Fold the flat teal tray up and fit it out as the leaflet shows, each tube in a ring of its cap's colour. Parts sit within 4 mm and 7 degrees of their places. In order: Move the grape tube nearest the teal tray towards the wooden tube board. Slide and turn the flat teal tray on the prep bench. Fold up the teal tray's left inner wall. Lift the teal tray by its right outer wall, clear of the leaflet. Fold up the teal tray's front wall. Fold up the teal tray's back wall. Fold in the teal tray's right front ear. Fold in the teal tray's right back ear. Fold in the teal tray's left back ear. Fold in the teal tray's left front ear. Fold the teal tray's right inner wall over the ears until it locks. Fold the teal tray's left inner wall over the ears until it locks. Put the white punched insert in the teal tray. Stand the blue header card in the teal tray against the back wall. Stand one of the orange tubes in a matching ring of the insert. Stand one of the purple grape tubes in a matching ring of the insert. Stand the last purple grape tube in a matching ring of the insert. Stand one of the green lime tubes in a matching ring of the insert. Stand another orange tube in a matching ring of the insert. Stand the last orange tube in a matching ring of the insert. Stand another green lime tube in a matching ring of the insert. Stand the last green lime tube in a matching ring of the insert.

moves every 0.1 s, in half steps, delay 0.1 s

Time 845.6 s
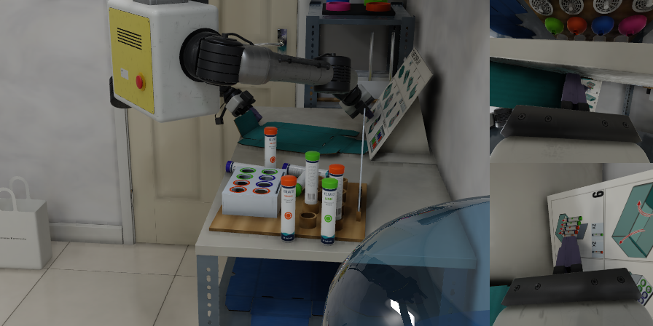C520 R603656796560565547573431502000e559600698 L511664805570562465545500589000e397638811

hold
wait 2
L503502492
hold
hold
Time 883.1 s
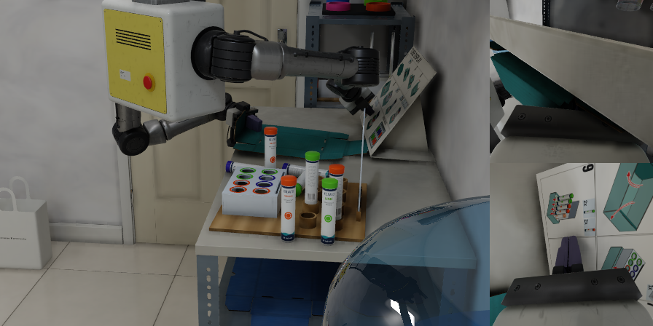C520 R602651792561565546573431502000e577594693 L511658770567516427574499567000e407666772

R539502449500508500500 L526500476502510501500 B500500523
R538504450500508500500 L528500477500508500500 B500500523
R537504452500508500500 L525502478500506500500 B500500523
R534504453500508500500 L524502480500506500500 B500500522
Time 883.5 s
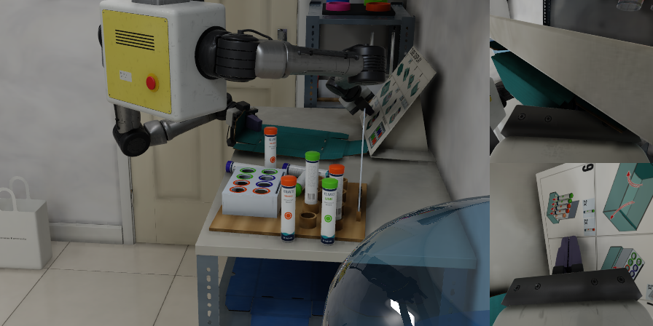C520 R602651792561565546572431502000e581593694 L511658770566517427574499567000e408666770

R535504456502508501500e516496467 L523500479500508500500 B500500521
R532502459502508501500 L522500480502508501500 B500500519
R530502462500506500500 L519500484502506501500 B500500518
R527504465500506500500 L518500486500504500500 B500500516
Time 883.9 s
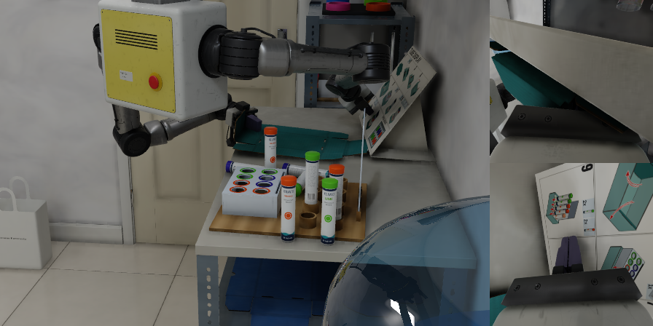C520 R602651792561565546572431502000e584592695 L511658770566517427574499567000e408666769

R527504467500506500500 L517500484500504500500 B500500515
R524504473500504500500 L515500488500504500500 B500500513
R521504478500504500500 L511500490500504500500 B500500511
R518504483 L510500492 B500500509
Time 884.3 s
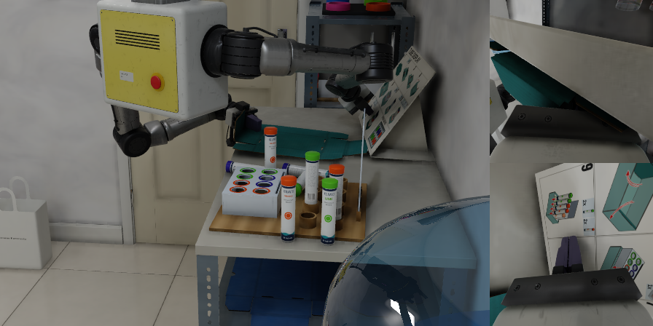C520 R602651792561565546572431502000e585592695 L511658771567517427574499567000e409666767

R514504485502502501500 L507500493502502501500 B500500507
R511502490 L504500493 B500500505
L502502497500500500500
R506504499500500500500
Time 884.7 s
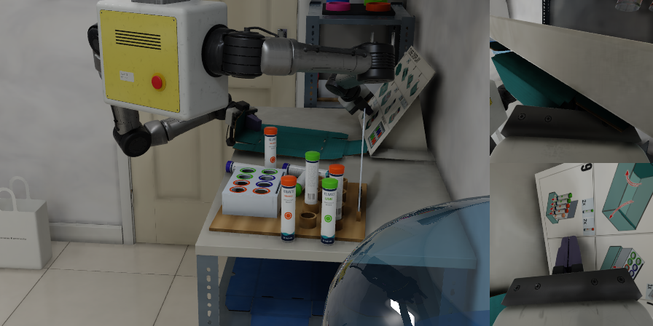C520 R601651792560565546572431502000e586592695 L510658771566517427574499567000e409665767

hold
hold
R500500500 L501500498500500500500
hold
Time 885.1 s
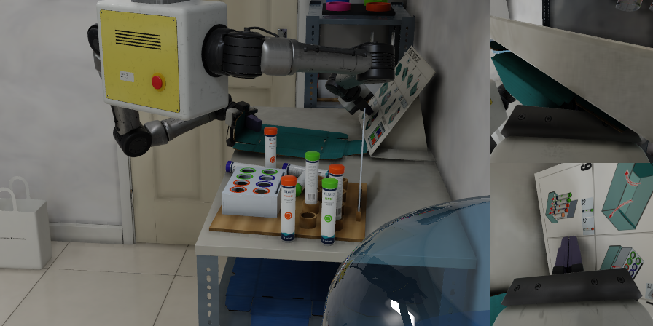C520 R601651792561565546572431502000e586592695 L511658771566517427574499567000e409665767

hold
L500500500
hold
hold
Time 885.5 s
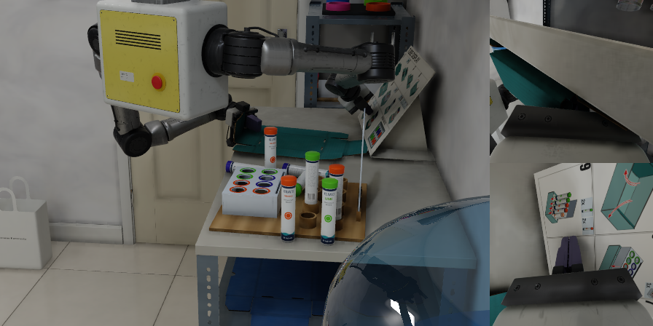C520 R601651792561565546572431502000e586592695 L511658771566517427574499567000e409665767

hold
hold
R489496503
R475488506
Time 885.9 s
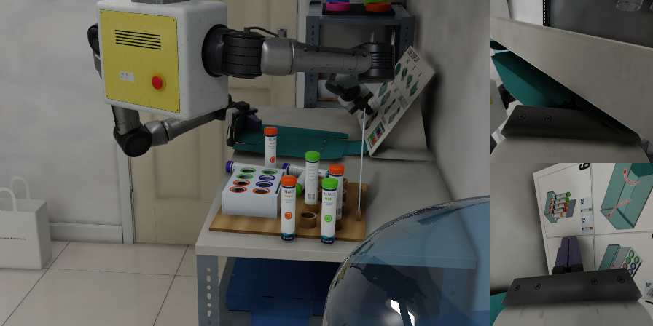C520 R600651792561565546572431502000e586592695 L511658771566517427574499567000e409665767

R470488522
R477494537
R487504551
R495508558
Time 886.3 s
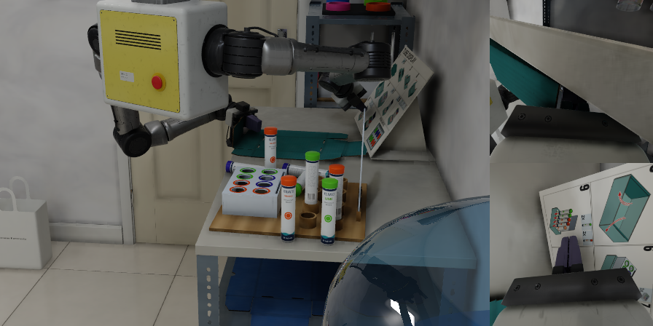C520 R596650799560565546572431502000e583593702 L511658771566517427574499567000e409665767

R496510559
R495510561501500498500
R496510559e461508558
R496510559
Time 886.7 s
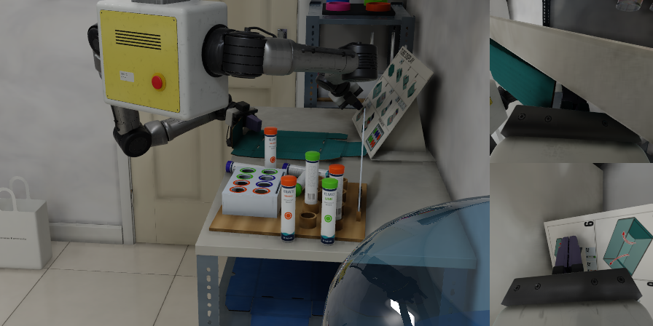C520 R595652812561565546572431502000e576595714 L511658771566517427574499567000e409665767

R499506551
R496506540
R498504522
hold
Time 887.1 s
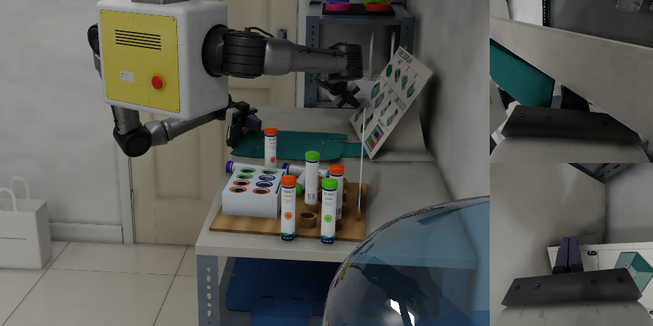C520 R595653821561564547572431502000e569597722 L511658771566517427574499567000e409665767

hold
hold
hold
hold
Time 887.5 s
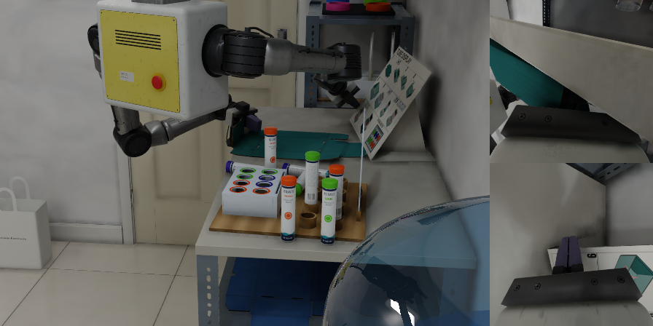C520 R595653821561564547572430502000e569597722 L511658771566517427574499567000e409665767

R503502499
hold
hold
hold
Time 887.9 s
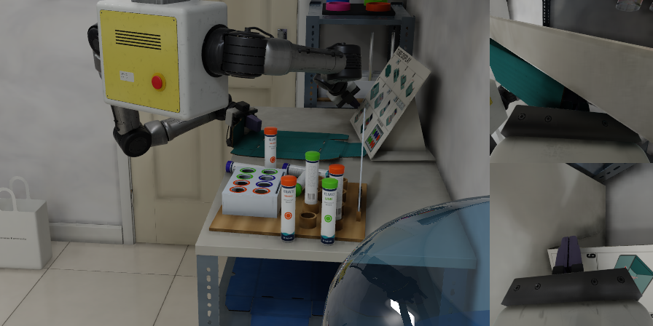C520 R595653821561564547572430502000e569597722 L511658771566517427574499567000e409665767

hold
hold
hold
hold
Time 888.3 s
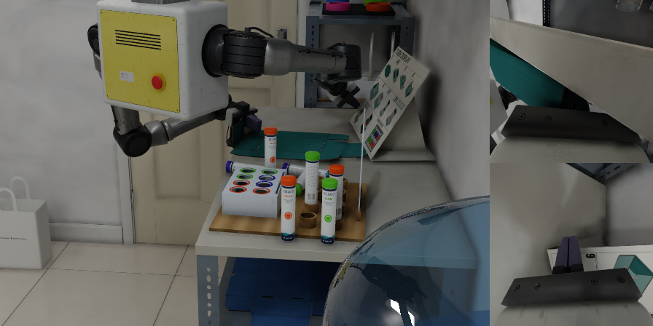C520 R595653821561564546572430502000e569597722 L511658771566517427574499567000e409665767

hold
hold
hold
hold
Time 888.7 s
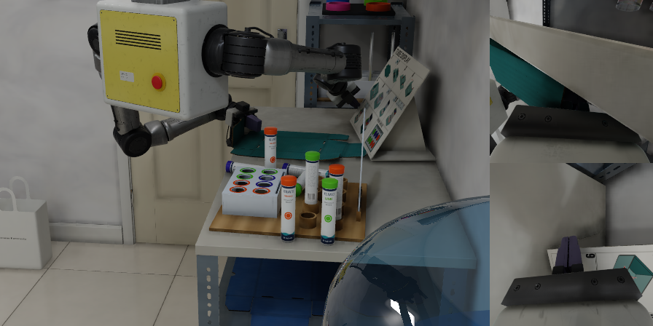C520 R595653821561564546572430502000e569597722 L511658771566517427574499567000e409665767

R497506489
R495508481
R495510474
R496510476
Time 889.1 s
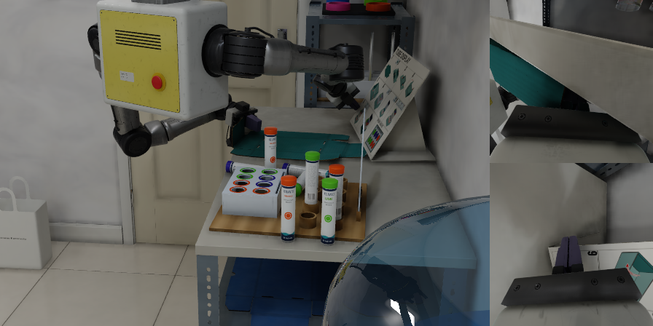C520 R594655818561564547572430502000e571598719 L511658771566517427574499567000e409665767

R501510484
R506508494
R512506500
R516504505
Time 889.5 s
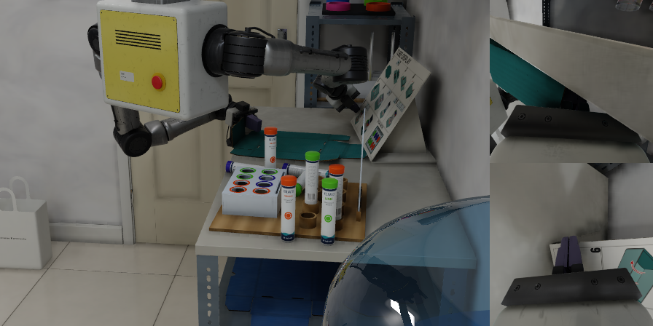C520 R595655816561564547572430502000e572598717 L511658771566517427574499567000e409665767

R519506507
R525506509
R529506511
R521506508
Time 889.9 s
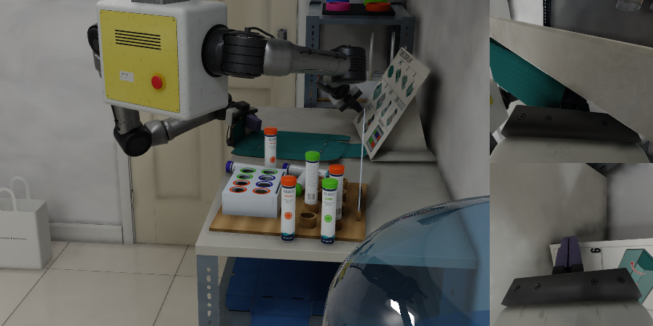C520 R598655817561564546572430502000e571599719 L511658771566517427574498567000e409665767

R515506507
R515506507
R516504508
R516504508
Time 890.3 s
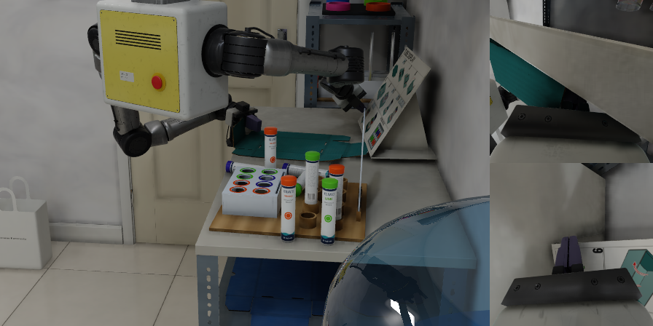C520 R601656818561564546572430502000e570599720 L511658771566517427574499567000e409665767

R516502508
R516502508
R518502509
R518502509
